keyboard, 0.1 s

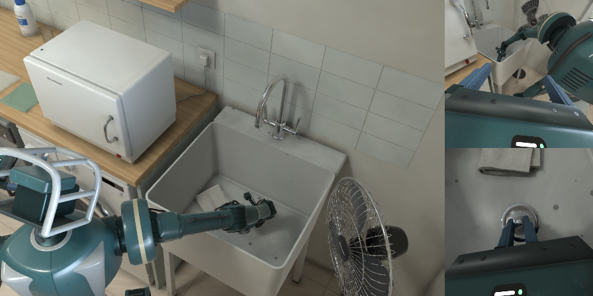R 115 1583 1061, -39 87 32, 64 1 77, 20. L -552 1066 881, 95 32 -4, -6 5 -100, 110. Camera 1613, 1 73 68, 100 -2 0

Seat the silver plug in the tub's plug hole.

R> r2 x19
